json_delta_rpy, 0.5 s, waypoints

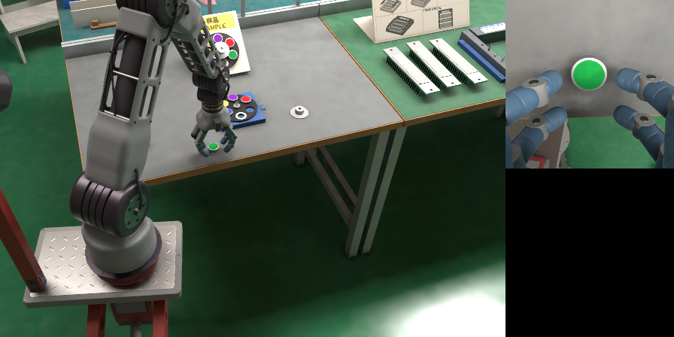R 678 -220 30, 0 0 -100, 24 -97 0, 44, tips 18 -30 146, 18 30 147, -18 30 146, -18 -30 146. Base. Camera -435 -231 1084, 69 -6 -72, -8 -100 1

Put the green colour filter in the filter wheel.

{"arm": {"position": {"x": -0.2, "y": -0.4, "z": -10.7}, "grip": 0.23, "thumb": {"thumb_x": 0.0, "thumb_y": 7.6, "thumb_z": 0.0}, "index": {"index_x": 0.0, "index_y": -7.1, "index_z": 0.0}, "middle": {"middle_x": 0.0, "middle_y": -7.1, "middle_z": 0.0}, "ring": {"ring_x": 0.0, "ring_y": 7.8, "ring_z": 0.0}}, "base": {"forward": -0.2, "left": 0.0, "turn_left": 0.0}}
